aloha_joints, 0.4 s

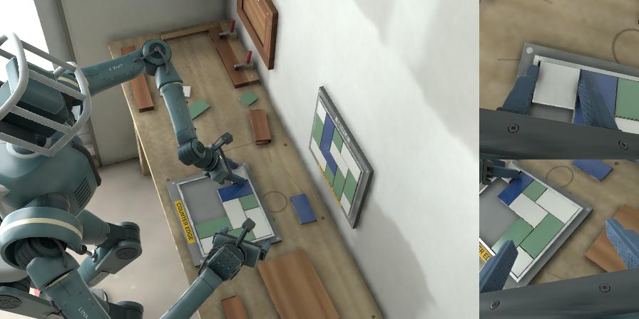R joints 54 53 -48 103 -88 60 -26, 525 -156 152, 34 67 -65, 89 -45 0, 104. L joints 88 32 -111 107 -142 74 104, 538 140 36, 64 15 -75, 22 -97 0, 48. Torso joints 265. Base. Camera 381 -977 1562, 9 60 -79, 99 -12 2
[1.531, 0.556, -1.943, 1.866, -2.478, 1.299, 1.815, 0.44, 0.946, 0.930, -0.846, 1.801, -1.534, 1.048, -0.455, 0.95, 0.265, 0.000, 0.000, 0.000]

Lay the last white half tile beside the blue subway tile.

[1.530, 0.556, -1.940, 1.858, -2.467, 1.289, 1.806, 0.57, 0.946, 0.929, -0.846, 1.801, -1.533, 1.048, -0.455, 0.95, 0.265, 0.000, 0.000, 0.000]
